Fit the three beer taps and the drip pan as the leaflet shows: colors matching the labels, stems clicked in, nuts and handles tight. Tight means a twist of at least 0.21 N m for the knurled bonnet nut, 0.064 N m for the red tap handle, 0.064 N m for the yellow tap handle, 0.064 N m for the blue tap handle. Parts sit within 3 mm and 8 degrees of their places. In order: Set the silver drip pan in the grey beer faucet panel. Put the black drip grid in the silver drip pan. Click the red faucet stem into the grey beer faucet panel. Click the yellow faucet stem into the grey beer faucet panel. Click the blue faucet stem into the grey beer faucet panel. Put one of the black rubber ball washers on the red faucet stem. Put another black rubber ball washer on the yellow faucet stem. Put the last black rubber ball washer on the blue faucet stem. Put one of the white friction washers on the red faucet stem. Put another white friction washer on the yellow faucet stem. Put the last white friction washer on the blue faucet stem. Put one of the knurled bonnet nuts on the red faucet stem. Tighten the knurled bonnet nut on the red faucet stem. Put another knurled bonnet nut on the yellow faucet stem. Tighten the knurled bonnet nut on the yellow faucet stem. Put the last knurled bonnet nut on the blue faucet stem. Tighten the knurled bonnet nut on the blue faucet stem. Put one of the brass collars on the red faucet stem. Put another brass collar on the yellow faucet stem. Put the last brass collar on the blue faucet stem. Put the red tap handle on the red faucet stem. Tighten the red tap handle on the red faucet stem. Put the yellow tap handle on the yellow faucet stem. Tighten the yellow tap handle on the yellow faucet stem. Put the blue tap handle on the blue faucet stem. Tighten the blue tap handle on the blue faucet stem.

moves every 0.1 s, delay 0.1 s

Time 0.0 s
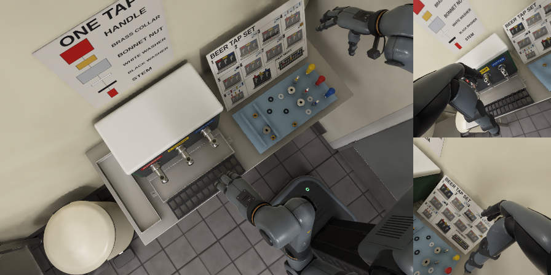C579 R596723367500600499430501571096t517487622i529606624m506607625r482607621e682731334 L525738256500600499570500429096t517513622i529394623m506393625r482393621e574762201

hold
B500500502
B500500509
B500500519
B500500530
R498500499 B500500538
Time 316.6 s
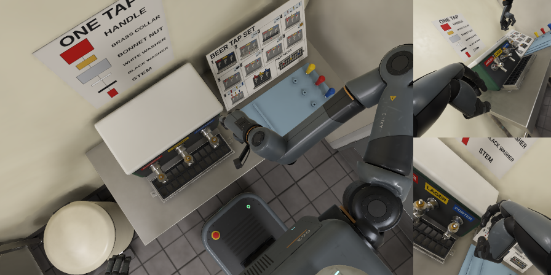C579 R522760305500600500442500581009t517528607i526565609m506544575r487541566e607664317 L435783198505585553494553415022t517473623i525434624m506434625r486434621e499724114

Rt500498503i500503504m500500503
Rt500489511i501514513m500503518
Rt500478515i502529515m500523539
Rt500467511i503534509m500545543
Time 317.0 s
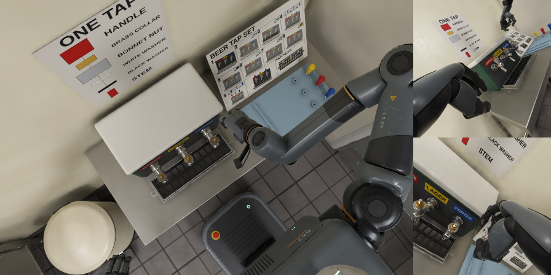C579 R522760305500600500442500581021t517522615i526574619m506544587r487541566e607664317 L435783198505585553494553415022t517473623i525434624m506434625r486434621e499724114

Rt500470504i502526501m500554531
Rm500538512
Rm500523501
hold
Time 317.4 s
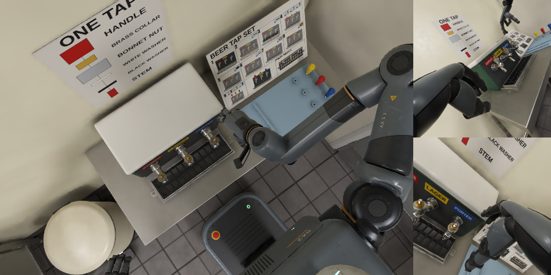C579 R522760305500600500442500581096t517489622i529605624m506599626r487541566e607664317 L436783198505585553494553415022t517473623i525434624m506434625r486434621e499724114

Rt500499500
Rt500501500i500498500m500500499
R506502504499502500500t500506502i499493501m500493500
R514504510499503500500t500512502i499489501m500488500
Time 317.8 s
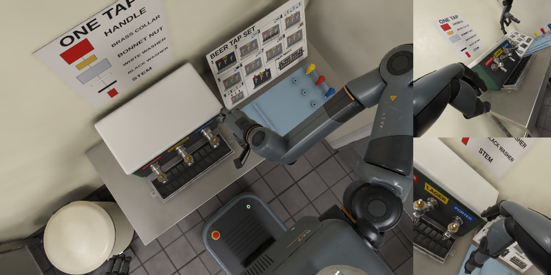C579 R522760306500600500442500581096t517488622i529602625m506606624r487541566e607664317 L435783198505585553494553415022t517473623i525434624m506434625r486434621e499724114

R524508517500505500500t500513501i499492499m500488500e529505492
R533511523500507500500t500510500m500488500
R540513527500509500500i500495499m500488500
R542514529500509500500i499490500m500488500
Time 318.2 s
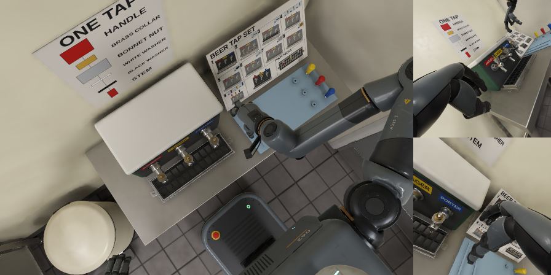C579 R534764314500600500449501586071t517503626i528591625m506590625r487541566e618666314 L435783198505585553494553415022t517473623i525434624m506434625r486434621e498724114

R542515529500509500500t500503498i499489500m500488500
R542514530500509500500t500508500i499489500m500488500
R542514530500509500500t500511500i499490500m500495500
R542514530500510500500t500511500i500495500m500495500
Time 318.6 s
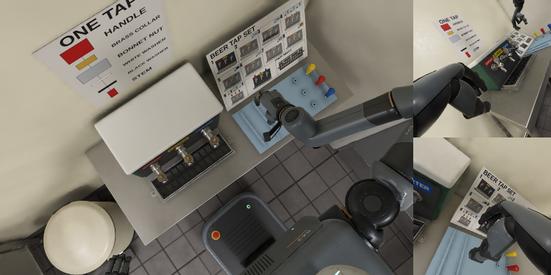C579 R553770326500600499462501592051t517508624i526578625m506575625r487541566e631665305 L435783198505585553494553416022t517473623i525434624m506434625r486434621e498724114

R543514530500510500500t500510500i500496500
R542514530501509500500t500500499i500497500
R542514530501509500500t500503499i500495499m500496499r500500499
R542514530500509500500t500503500i500499500m500500499r500500501
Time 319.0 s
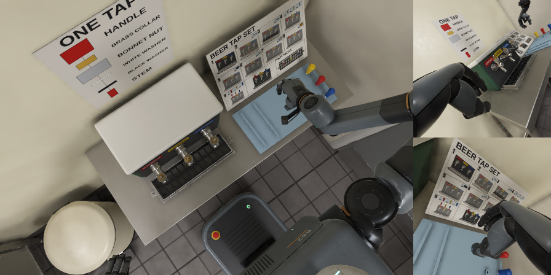C579 R571776339500600500475500597038t517517623i526572625m506572625r487541566e638664300 L436783198505585553494553415022t517473623i525434624m506434625r486434621e498724114

R542514529500509500500t500503500i500499500m500499500r500500501
R542514529500509500500t500500501i500502500m500502500
R542514530500509500500t500502500m500501501
R542514530500510500500
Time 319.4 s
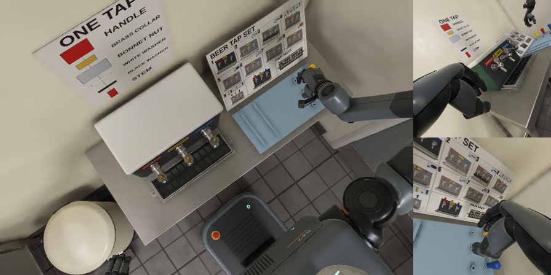C579 R590783352500600500489500599036t517519624i526571625m506571624r487540567e640664298 L436783198505585553494553415022t517473623i525434624m506434625r486434621e498724114

R542514530500510500500
R541514529500509500500
R537519525500508499500
R530526521500507499500
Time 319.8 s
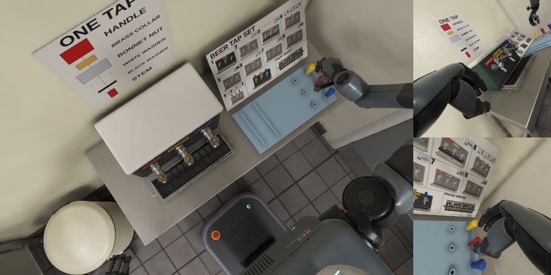C579 R609789364500600499503501600034t517521623i526572624m506572625r487541567e638666300 L436783198505585553494553415022t517473623i525434624m506434625r486434621e499724114

R518526513501504500500e495522508
R507521505e498519504
R502513500e499511502
hold
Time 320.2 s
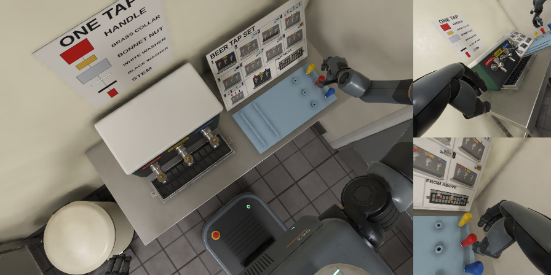C579 R615799369500600500508500600034t517521623i526572624m506572625r487541567e636675303 L436783199505585553494553415022t517473623i525434624m506434625r486434621e499724114

hold
hold
R499506501
R499513501
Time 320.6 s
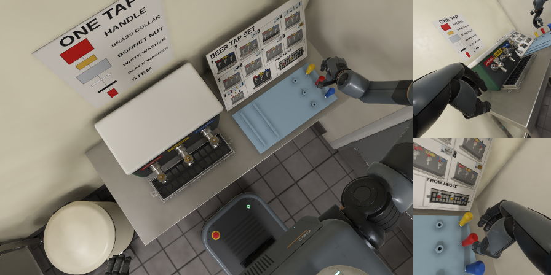C579 R615800369500600500508500600034t517521623i526572624m506572625r487541567e636676304 L435783198505585553494553415022t517473623i525434624m506434625r486434621e498724114

R499515500
R500513500e500512500 Le499500500
R500511500e500512500
R500511499e499510500
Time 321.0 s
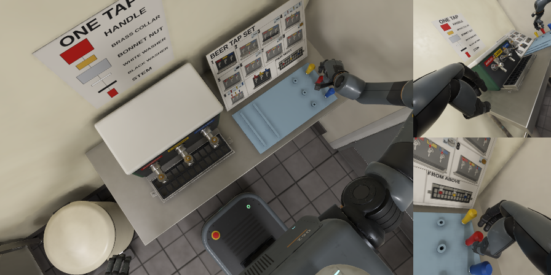C579 R615806369500600500508500600034t517521623i526572624m506572625r487541567e635681305 L435783198505585553494553415022t517473623i525434624m506434625r486434621e498724114

R500510500e500510499
R500509500e501511499
R500506500
hold
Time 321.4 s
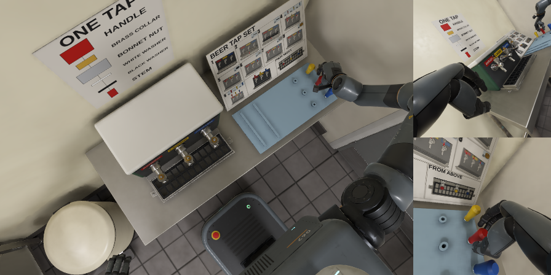C579 R615810369500600500508500600034t517521623i526572624m506572625r487541567e635686305 L436783198505585553494553415022t517473623i525434624m506434625r486434621e498724114

hold
Rt500505500i500496500m500494500
hold
Ri500496500m500494499
Rt500504500i500496500m500494499
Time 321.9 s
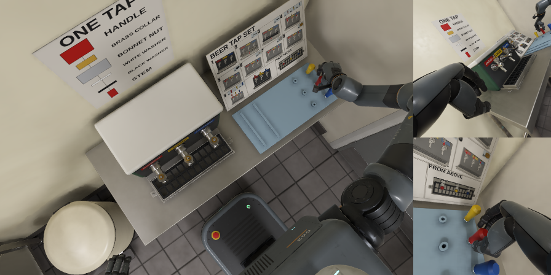C579 R615810369500600500508500600027t517525623i526569624m506568625r487541567e635686304 L436783198505585553494553415022t517473623i525434624m506434625r486434621e498724114

Ri500496500m500495500
Rt500503500i500496500m500496500
Rt500499500i500496500m500501500
Ri500495500
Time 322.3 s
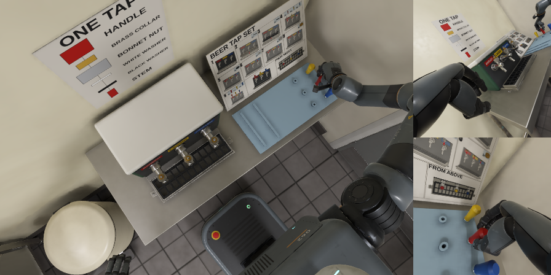C579 R615810369500600500508500600020t517527624i525565625m506563625r487541567e635686304 L436783198505585553494553415022t517473623i525434624m506434625r486434621e498724114

Ri500495500
Rt500504500i500500499m500498500r500500499
Rt501509498i500500499m500496499r500500497
Rt501507498m500497499
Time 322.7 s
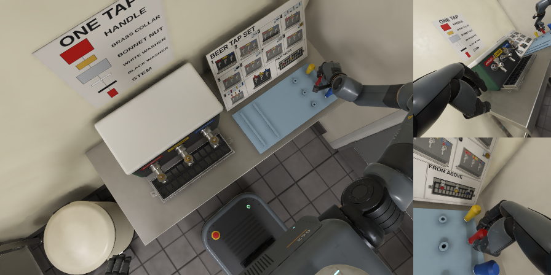C579 R615810369500600500508500600020t517526624i525561625m506564624r487541567e635686304 L436783198505585553494553415022t517473623i525434624m506434625r486434621e498724114

Rt500506499i500497500m500497499r500500497
Ri500496499m500496499r500500497
Rt500507499r500500497
Rr500500497
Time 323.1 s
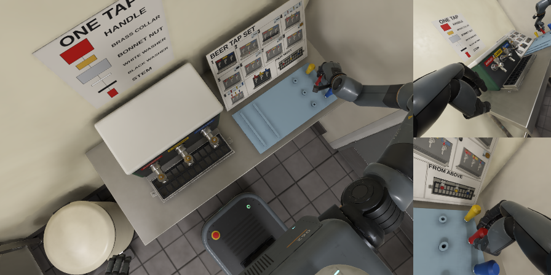C579 R615810369500600500508500600018t517528624i525563625m506562624r487541563e635686304 L436783198505585553494553415022t517473623i525434624m506434625r486434621e498724114

Rr500500497
hold
R500499500r500501498
R500495500
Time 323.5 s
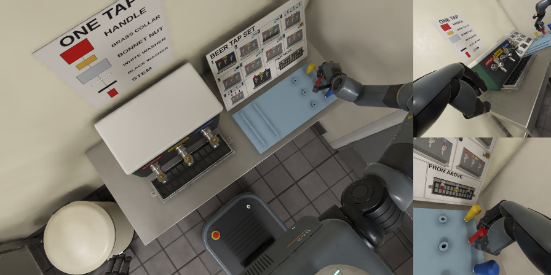C579 R615810369500600500508500600017t517528624i525562624m506562625r487541559e635686304 L436783198505585553494553415022t517473623i525434624m506434625r486434621e498724114

R500491500
R500488500r500501499
R500487500e506491495
R500482500
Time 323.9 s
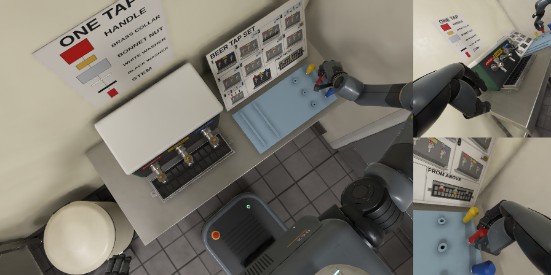C579 R615807369500600500508500600018t517528624i525562624m506562625r487542558e635683304 L436783198505585553494553415022t517473623i525434624m506434625r486434621e498724114

R498477498
R486471491500499500500
R473470481500497500500
R463473475500495500500t501508498m500496498r500500499
